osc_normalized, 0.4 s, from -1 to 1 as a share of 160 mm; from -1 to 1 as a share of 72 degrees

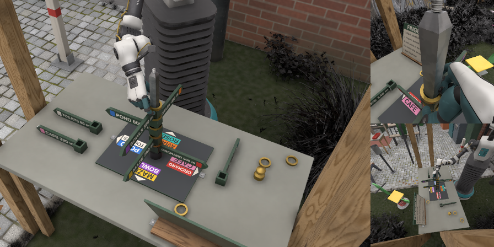R 642 -385 282, 28 48 -83, 86 -51 -1, 38, tips 15 10 114, 15 83 115, 7 43 71, -10 41 62, -21 40 56. Base. Camera 1505 -706 1187, -60 31 -73, 42 91 4

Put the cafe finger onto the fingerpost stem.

[-0.056, -0.106, 0.145, -0.002, 0.004, -0.017, 0.21, 0.000, 0.000, 0.000, 0.000, 0.000, 0.000, -0.006, 0.000, 0.024, 0.001, -0.002, 0.023, -0.004, 0.001, 0.006, 0.000, 0.000, 0.000]
